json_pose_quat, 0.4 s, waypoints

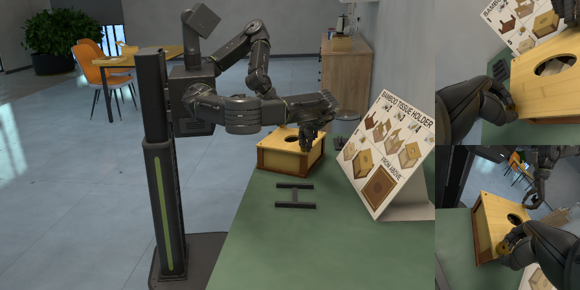R 417 -260 109, 1 1 -100, -16 99 0, 15, tips 12 27 104, 20 57 105, 5 52 104, -8 34 54, -18 33 49. L 386 -13 117, 1 -1 -100, -99 11 -1, 14, tips 13 -23 105, 18 -44 99, 5 -54 105, -8 -34 55, -18 -33 50. Base. Camera 111 -1396 592, 1 93 -37, 100 -3 -6
{"right": {"position": [0.417, -0.260, 0.109], "rotation": [0.005, -0.080, 0.997, 0.002], "gripper": 0.015, "thumb": [0.012, 0.027, 0.104], "index": [0.020, 0.057, 0.105], "middle": [0.005, 0.052, 0.104], "ring": [-0.008, 0.034, 0.054], "little": [-0.018, 0.033, 0.049]}, "left": {"position": [0.386, -0.013, 0.117], "rotation": [0.000, -0.669, 0.743, -0.006], "gripper": 0.014, "thumb": [0.013, -0.023, 0.105], "index": [0.018, -0.044, 0.099], "middle": [0.005, -0.054, 0.105], "ring": [-0.008, -0.034, 0.055], "little": [-0.018, -0.033, 0.050]}, "base": [0.000, 0.000, 0.000]}

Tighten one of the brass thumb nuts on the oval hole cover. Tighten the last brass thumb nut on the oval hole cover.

{"right": {"position": [0.416, -0.260, 0.108], "rotation": [0.003, 0.358, 0.934, 0.000], "gripper": 0.000, "thumb": [0.015, 0.041, 0.099], "index": [0.019, 0.046, 0.102], "middle": [0.005, 0.048, 0.102], "ring": [-0.008, 0.034, 0.051], "little": [-0.017, 0.033, 0.047]}, "left": {"position": [0.384, -0.007, 0.103], "rotation": [0.001, -0.283, 0.959, 0.005], "gripper": 0.000, "thumb": [0.014, -0.043, 0.098], "index": [0.019, -0.049, 0.103], "middle": [0.005, -0.047, 0.101], "ring": [-0.008, -0.034, 0.052], "little": [-0.017, -0.034, 0.047]}}
